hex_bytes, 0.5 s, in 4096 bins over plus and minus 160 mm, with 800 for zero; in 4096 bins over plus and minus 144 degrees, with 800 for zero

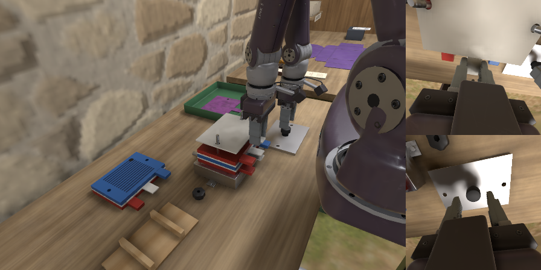R 253 437 715, 1 100 0, 55 0 84, 50. L 124 385 554, 1 100 -1, 55 0 84, 25. Base. Camera 1324, -3 56 83, 100 6 0

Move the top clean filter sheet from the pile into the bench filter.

80080080080080080077580080092E800800800C8E800800800
